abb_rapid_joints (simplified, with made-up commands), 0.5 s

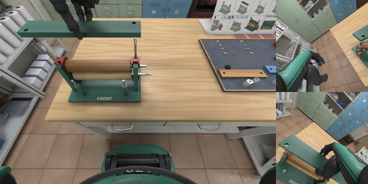R joints 129 3 -81 96 78 -99 90, 442 134 250, 1 0 -100, 100 1 1, 46, tips 15 14 124, 24 75 125, 6 75 125, -10 42 56, -22 42 51. L joints 109 111 -54 123 97 -91 23, 358 449 277, 0 1 -100, -99 -17 0, 35, tips 15 -22 124, 24 -72 125, 6 -72 125, -10 -40 66, -21 -40 59. Torso joints 158. Base. Head 0 46. Camera 180 0 380, 50 0 -86, 0 -100 0
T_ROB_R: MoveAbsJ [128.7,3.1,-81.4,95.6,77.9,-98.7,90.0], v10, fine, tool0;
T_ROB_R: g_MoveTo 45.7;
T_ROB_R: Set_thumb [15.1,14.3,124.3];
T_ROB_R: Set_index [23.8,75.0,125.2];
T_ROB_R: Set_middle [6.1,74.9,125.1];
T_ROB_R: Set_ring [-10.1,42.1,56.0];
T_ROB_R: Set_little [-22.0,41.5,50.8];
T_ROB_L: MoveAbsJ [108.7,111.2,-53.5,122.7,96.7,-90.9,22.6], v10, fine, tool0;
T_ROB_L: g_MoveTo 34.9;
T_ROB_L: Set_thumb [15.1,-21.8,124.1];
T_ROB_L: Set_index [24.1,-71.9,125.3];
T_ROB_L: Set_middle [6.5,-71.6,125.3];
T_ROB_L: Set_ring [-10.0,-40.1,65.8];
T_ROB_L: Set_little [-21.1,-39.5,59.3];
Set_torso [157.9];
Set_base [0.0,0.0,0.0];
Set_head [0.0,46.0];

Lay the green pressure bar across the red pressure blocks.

T_ROB_R: MoveAbsJ [126.7,3.8,-82.6,97.5,76.7,-97.8,91.2], v50, fine, tool0;
T_ROB_R: g_MoveTo 30.8;
T_ROB_R: Set_thumb [18.1,51.5,113.3];
T_ROB_R: Set_index [21.9,55.0,120.1];
T_ROB_R: Set_middle [5.5,56.1,118.9];
T_ROB_R: Set_ring [-10.5,41.6,56.7];
T_ROB_R: Set_little [-21.7,41.5,50.7];
T_ROB_L: MoveAbsJ [108.8,111.3,-53.5,122.8,96.8,-90.9,22.6], v10, fine, tool0;
T_ROB_L: Set_thumb [15.2,-21.8,124.2];
T_ROB_L: Set_index [24.1,-71.7,125.3];
T_ROB_L: Set_middle [6.7,-71.5,124.9];
T_ROB_L: Set_ring [-10.1,-40.0,65.8];
T_ROB_L: Set_little [-21.1,-39.8,59.2];
Set_base [0.0,0.2,0.0];
